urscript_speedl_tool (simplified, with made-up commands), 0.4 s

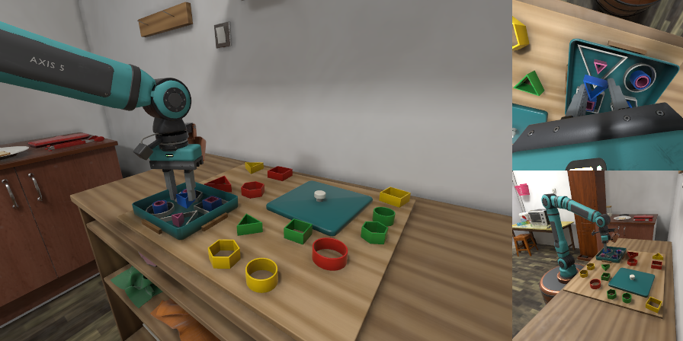R -191 252 550, 1 100 1, -98 1 22, 37. Base. Camera 340, -2 34 94, 100 5 0

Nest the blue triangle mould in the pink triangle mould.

speedl(in_tool([0.023, 0.017, 0.018, -0.02, -0.02, -0.08]), a=5)
rq_move(178)
set_base([0.000, 0.000, 0.000])
